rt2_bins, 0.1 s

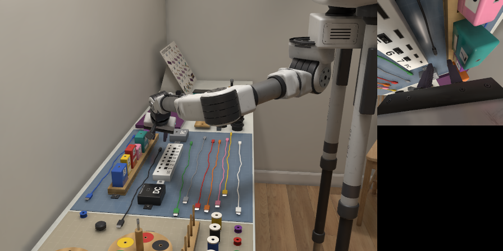R 754 -144 823, 18 -56 -80, 98 7 18, 34. Base. Camera 422 1215 1381, 15 -93 -34, -99 -15 -2

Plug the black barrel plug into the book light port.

0 128 128 127 128 128 128 214 128 128 128
